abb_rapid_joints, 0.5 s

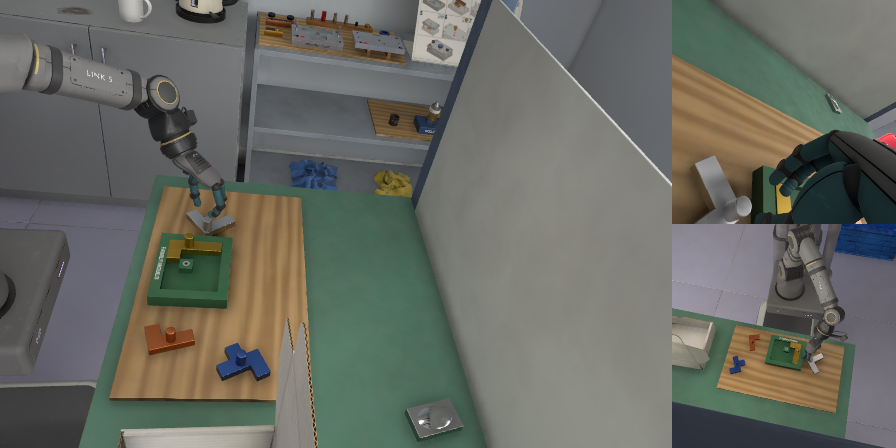R joints -26 6 7 110 -43 59 92, 448 136 86, -1 -2 -100, 79 -61 0, 25, tips 13 21 104, 20 58 106, 5 58 105. Torso joints 424. Camera 471 -629 739, 22 73 -65, 97 -14 18
MoveAbsJ [-26.1,6.3,7.2,110.0,-42.9,59.3,91.8], vmax, fine, tool0;
g_MoveTo 24.6;
Set_thumb [12.6,20.6,104.3];
Set_index [20.1,57.6,105.6];
Set_middle [5.4,57.9,105.1];
Set_torso [423.9];

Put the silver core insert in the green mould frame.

MoveAbsJ [-26.8,8.8,7.2,110.2,-44.2,58.3,97.2], vmax, fine, tool0;
g_MoveTo 24.7;
Set_thumb [12.3,20.3,104.3];
Set_index [20.0,57.7,105.5];
Set_middle [5.4,57.8,105.1];
